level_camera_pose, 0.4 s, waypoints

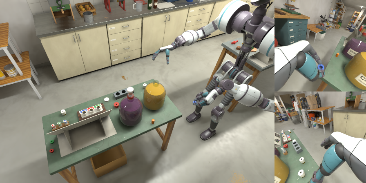R 234 971 1296, -28 76 -58, -90 -1 43, 119, tips 21 -14 152, 30 130 154, 6 130 155. L 472 1019 832, -67 70 24, 34 0 94, 10, tips 22 -37 153, 23 -79 154, 9 -54 84. Base. Camera 1185, 1 74 68, 100 -1 0
R558743574472576442410499543119t500500500i500500500m500500500 L618755458433570524534500594010t500500500i500500500m500500500 B500500500

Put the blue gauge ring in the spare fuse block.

R558743574472576441410499543119 L618755458433570524534500594000t501496499i501504499m500500499 B494438546
